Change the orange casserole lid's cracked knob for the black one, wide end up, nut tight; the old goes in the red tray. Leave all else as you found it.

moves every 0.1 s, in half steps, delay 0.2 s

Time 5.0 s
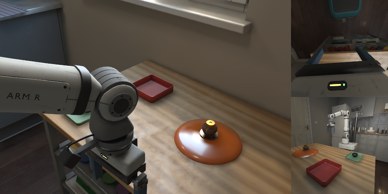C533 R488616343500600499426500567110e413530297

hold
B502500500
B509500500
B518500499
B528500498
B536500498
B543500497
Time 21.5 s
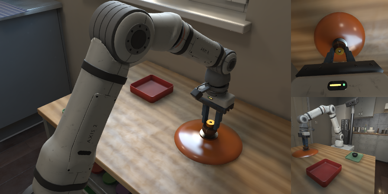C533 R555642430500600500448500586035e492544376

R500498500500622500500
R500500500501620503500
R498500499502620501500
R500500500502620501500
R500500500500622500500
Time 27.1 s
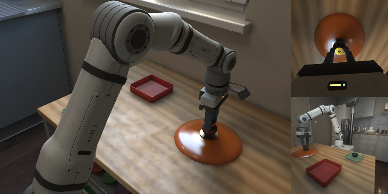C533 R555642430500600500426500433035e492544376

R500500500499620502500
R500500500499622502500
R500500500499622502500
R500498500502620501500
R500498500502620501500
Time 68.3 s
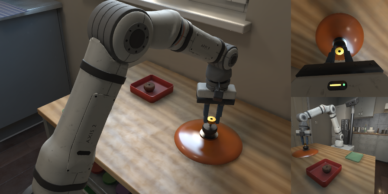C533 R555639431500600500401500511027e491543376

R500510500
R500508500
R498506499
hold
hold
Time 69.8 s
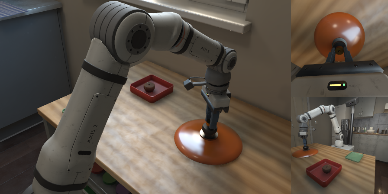C533 R555641431500600499504501600027e492544376

R500502500502618501500
R500502500502618501500
R500502500502618501500
R500502500502618501500
R499502502502618501500
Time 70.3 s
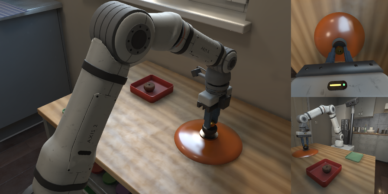C533 R555641430500600499587501550027e492544376

R499502502502620501500
R499502502502620501500
R500502500502612501515
R500502500500578500508
R500502500500532500500
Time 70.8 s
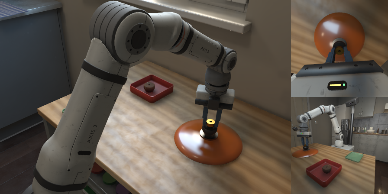C533 R555641430500600500589500454027e492544376

R502502501500468500500
R500500500500414500500
R500498500501386498500
R500498500500380500500
R500498500500378500500
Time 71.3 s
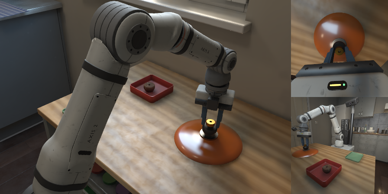C533 R555642431500600499599500484035e492544376

R499500502500378500500
R500500500500378500500
R500500500500380500500
R500500500500380500500
R500500500501380498500
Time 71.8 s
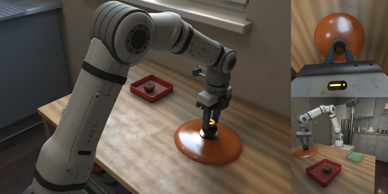C533 R555642431500600500564500577035e492544376

R500498500501378498500
R500500500498378499500
R500498500498380499500
R500500500498380499500
R500498500500380500500
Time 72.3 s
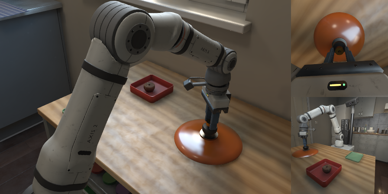C533 R555642431500600500465500594035e492544376

R500500500500378500500
R500500500501378498500
R498500499499378497500
R498498499499380497500
R500498500498380499500
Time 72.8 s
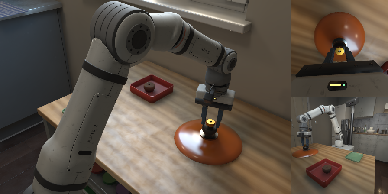C533 R555642431500600500402500517035e492544376

R500500500500380500500
R500500500500378500500
R500500500500378500500
R500498500499380497500
R500500500499380497500
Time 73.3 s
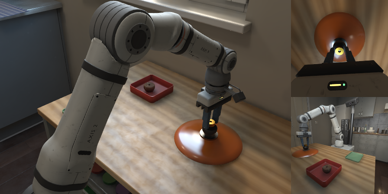C533 R555641431500600500435500424035e492544376

R500498500500380500500
R500500500500378500500
R500500500500386500480
R498500499501420498500
R500498500500460500500
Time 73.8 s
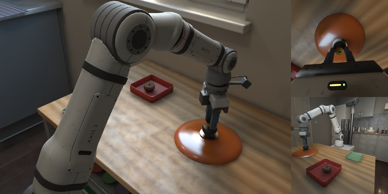C533 R555641431500600500532500405035e492544376

R501500498500486500500
hold
hold
hold
hold
R500500500500548500500
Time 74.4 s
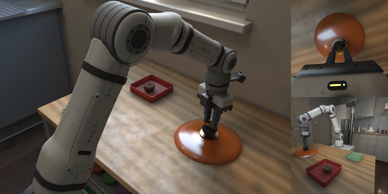C533 R555641431500600500549500413025e492544376

R500500500500594500500
R500500500500620500500
R500500500500620500500
R500500500500620500500
R500500500502620501500
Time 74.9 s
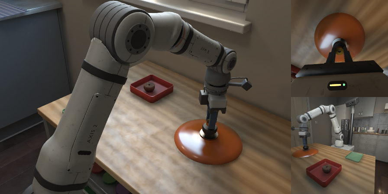C533 R555641431500600500480500402025e492544376

R500500500502622501500
R500500500502622501500
R500500500502622501500
R500500500502620501500
R500500500502620501500
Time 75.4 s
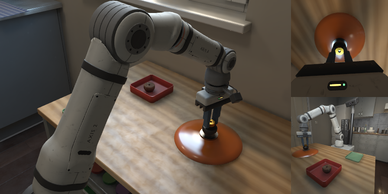C533 R555642431500600499405500468025e492544376

R500500500502620501500
R500500500502622501500
R500500500502622501500
R500500500502622501500
R500500500503620499500
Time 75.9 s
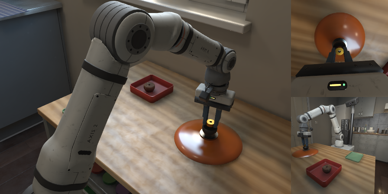C533 R555642431500600499425501566025e492544377

R500500500503620499500
R500500500503622499500
R500500500502622501500
R500500500502622501500
R500500500503620499500
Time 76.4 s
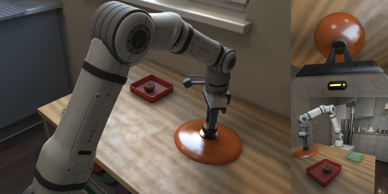C533 R555642431500600499519501598025e492544377

R500500500503620499500
R500500500503620499500
R500500500503622499500
R500500500503622499500
R500500500503622499500
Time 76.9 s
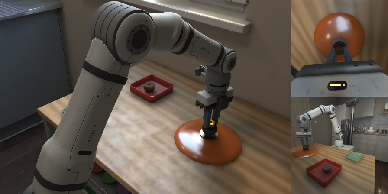C533 R555642431500600499594501534025e492544377

R500500500503620499500
R500500500502614501515
R500500500500580500510
R500500500500534500500
R499498502501466498500
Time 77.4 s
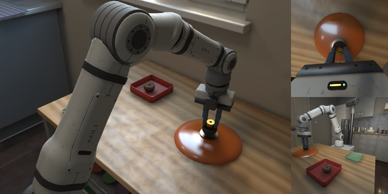C533 R555642431500600500582500443036e492544376

R500498500501414498500
R500500500501384498500
R500500500500380500500
R500500500500380500500
R500498500498380499500
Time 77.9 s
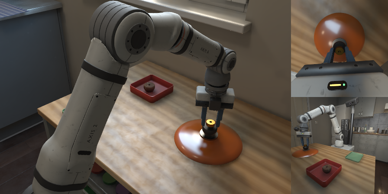C533 R555642431500600500600500505035e492544376

R500500500498378499500
R500500500500378500500
R500500500500378500500
R500500500501380498500
R500500500501380498500
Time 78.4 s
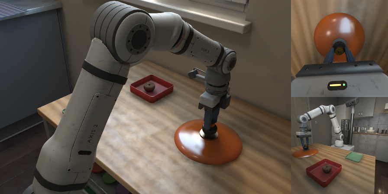C533 R555642431500600500546500589035e492544376

R500500500500380500500
R500498500498378499500
R500498500498378499500
R500500500498378499500
R500500500500380500500
